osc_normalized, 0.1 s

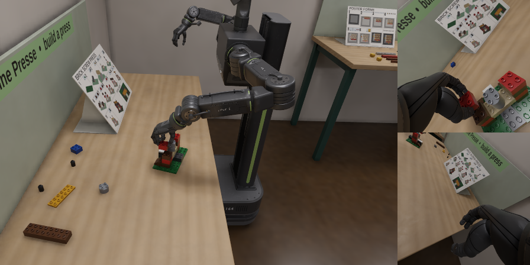R 310 -439 202, 0 0 -100, 82 57 0, 40, tips 13 13 105, 20 65 105, 5 65 105, -9 34 55, -18 33 50. L 381 466 106, 1 1 -100, -95 32 0, 25, tips 13 -20 104, 19 -58 105, 6 -58 105, -9 -36 47, -18 -35 42. Base. Camera 361 1317 737, -10 -82 -56, -99 7 8

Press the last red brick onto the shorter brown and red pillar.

[0.000, 0.000, 0.000, 0.000, 0.000, 0.000, 0.01, 0.000, 0.000, 0.000, 0.000, 0.000, 0.000, 0.000, 0.000, 0.000, 0.000, 0.000, 0.000, 0.000, 0.000, 0.000, -0.011, 0.006, -0.005, 0.000, 0.000, 0.000, 0.74, 0.000, 0.000, 0.000, 0.000, 0.000, 0.000, 0.000, 0.000, 0.000, 0.000, 0.000, 0.000, 0.000, 0.000, 0.000, 0.000, 0.000, 0.000]
